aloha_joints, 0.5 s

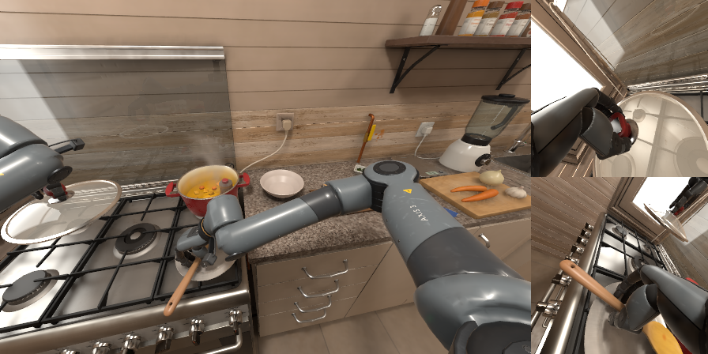R joints 80 47 -88 121 60 -43 38, 462 94 33, -2 1 -100, 43 90 0, 26, tips 17 25 123, 25 68 124, 6 68 124, -14 67 121. L joints 53 77 -39 101 47 -90 74, 646 427 216, 9 9 -99, -71 -69 -12, 28, tips 17 -22 123, 26 -69 124, 6 -64 123, -14 -62 121. Torso joints 646. Base. Head -15 34. Camera 137 -22 519, 80 -22 -56, -26 -97 0
[0.928, 1.339, -0.687, 1.757, 0.818, -1.571, 1.294, 0.29, 0.017, -0.022, 0.123, 0.026, -0.069, 0.124, 0.006, -0.064, 0.123, -0.014, -0.062, 0.121, 1.401, 0.822, -1.531, 2.110, 1.040, -0.744, 0.665, 0.27, 0.017, 0.025, 0.123, 0.025, 0.068, 0.124, 0.006, 0.068, 0.124, -0.014, 0.067, 0.121, 0.646, 0.000, 0.000, 0.000, -0.263, 0.595]

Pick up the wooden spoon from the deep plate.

[0.930, 1.340, -0.684, 1.760, 0.820, -1.575, 1.294, 0.14, 0.019, -0.047, 0.117, 0.025, -0.052, 0.120, 0.006, -0.053, 0.119, -0.014, -0.062, 0.121, 1.400, 0.825, -1.530, 2.113, 1.037, -0.744, 0.666, 0.14, 0.017, 0.028, 0.123, 0.025, 0.059, 0.125, 0.006, 0.059, 0.124, -0.014, 0.061, 0.121, 0.646, 0.000, 0.000, 0.000, -0.261, 0.595]
